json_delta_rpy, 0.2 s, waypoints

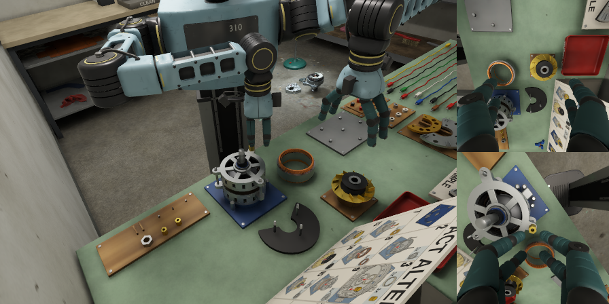R 330 55 145, 0 0 -100, -99 17 0, 21, tips 18 -19 131, 19 18 131, -19 18 131, -19 -18 131. L 423 241 220, 0 0 -100, 87 49 0, 110, tips 19 63 131, 19 -63 131, -19 -63 131, -19 63 132. Base. Camera 917 -51 611, -76 3 -65, 11 99 -9

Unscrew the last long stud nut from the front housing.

{"right": {"position": {"x": -1.4, "y": 0.2, "z": -23.1}, "rotation": {"roll": 0.0, "pitch": -0.1, "yaw": 4.2}, "grip": 0.09, "thumb": {"thumb_x": 0.0, "thumb_y": 5.8, "thumb_z": 0.0}, "index": {"index_x": 0.0, "index_y": -5.5, "index_z": 0.0}, "middle": {"middle_x": 0.0, "middle_y": -5.5, "middle_z": 0.0}, "ring": {"ring_x": 0.0, "ring_y": 5.5, "ring_z": 0.0}}, "left": {"position": {"x": 0.2, "y": -0.3, "z": 0.0}, "rotation": {"roll": 0.2, "pitch": 0.3, "yaw": -0.6}, "grip": 0.99, "thumb": {"thumb_x": -0.1, "thumb_y": 0.6, "thumb_z": -0.2}, "index": {"index_x": 0.0, "index_y": -0.8, "index_z": 0.0}, "middle": {"middle_x": 0.0, "middle_y": -0.8, "middle_z": 0.0}, "ring": {"ring_x": 0.0, "ring_y": 0.7, "ring_z": 0.0}}, "base": {"forward": 0.4, "left": -0.5, "turn_left": 0.0}}
